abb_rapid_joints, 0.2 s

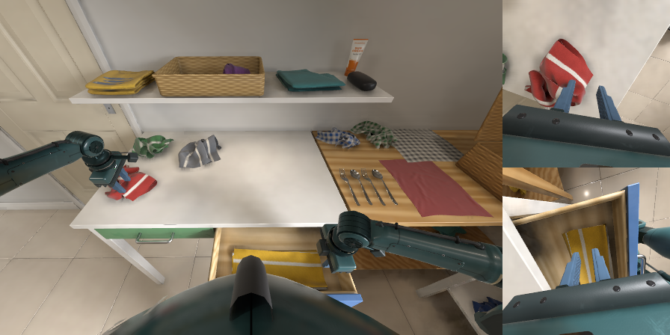R joints 39 58 -76 123 48 -78 -24, 318 -224 834, 7 -1 -100, -100 -1 -7, 22. L joints 71 60 -83 72 76 -68 -72, 542 460 920, 19 8 -98, -98 -4 -19, 39. Torso joints 470. Base. Head 0 43. Camera 112 0 1403, 73 0 -68, 0 -100 0
T_ROB_R: MoveAbsJ [39.4,58.1,-76.2,123.1,48.1,-78.3,-24.2], vmax, fine, tool0;
T_ROB_R: g_MoveTo 21.9;
T_ROB_L: MoveAbsJ [70.6,59.9,-83.1,72.4,76.4,-68.2,-72.4], vmax, fine, tool0;
T_ROB_L: g_MoveTo 39.1;
Set_torso [470.3];
Set_base [0.0,0.0,0.0];
Set_head [0.0,43.0];

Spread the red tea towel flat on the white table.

T_ROB_L: MoveAbsJ [70.6,57.4,-83.7,68.9,76.3,-68.9,-80.4], vmax, fine, tool0;
T_ROB_L: g_MoveTo 37.6;
Set_base [0.2,0.0,0.0];
Set_head [0.1,42.8];
